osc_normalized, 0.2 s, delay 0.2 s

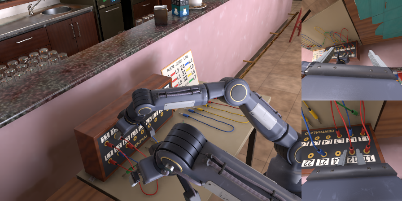R 622 128 186, 57 0 -82, 0 100 0, 26. L 312 332 326, 53 -28 -80, 47 88 0, 110. Base. Camera 2 719 832, 53 -68 -51, -81 -57 -8

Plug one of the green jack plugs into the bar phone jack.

[-0.088, -0.237, 0.027, 0.003, -0.007, -0.146, 0.43, 0.000, 0.000, 0.000, 0.000, 0.000, 0.000, -1.00, 0.000, 0.000, 0.000]
